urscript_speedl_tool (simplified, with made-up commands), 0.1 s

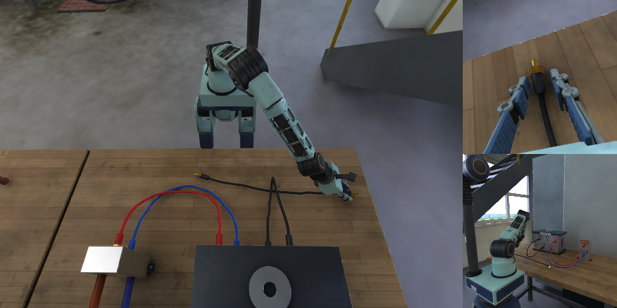R 422 838 338, 67 74 -4, -6 1 -100, 36. Base. Camera 865, -2 85 53, 100 3 0

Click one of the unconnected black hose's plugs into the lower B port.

speedl(in_tool([0.000, 0.000, 0.000, 0.00, 0.00, 0.00]), a=5)
rq_move(255)
set_base([0.000, 0.000, 0.00])
